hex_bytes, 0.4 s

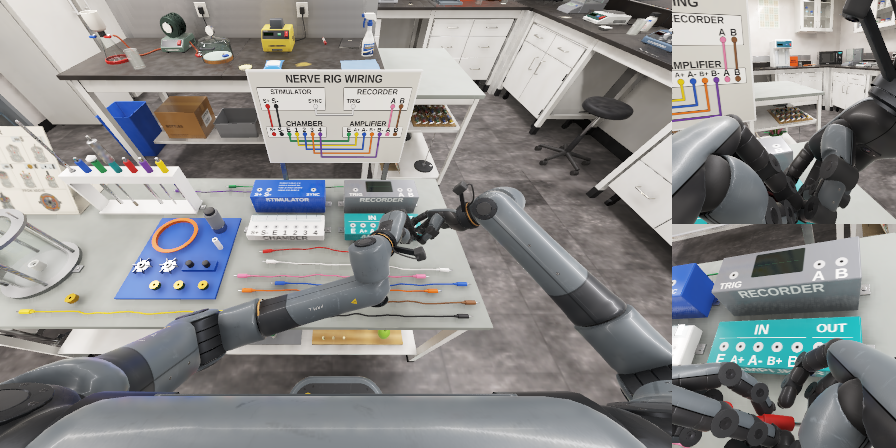R 212 533 370, -72 60 -35, 4 54 84, 9, tips 16 28 107, 25 63 109, 6 44 68, -13 41 61. L 202 506 366, 64 74 21, -2 28 -96, 0, tips 13 -38 122, 23 -43 122, 6 -59 125, -14 -43 56. Base. Head 0 52. Camera 662, 0 79 62, 100 0 0

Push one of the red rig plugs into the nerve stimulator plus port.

8027FE7E2800800800D8B80D7DF8018008008008007ED8358027F4831800800800800800800FFF80F7B07CE7FA8227F480082C7E0800800800800800800800800
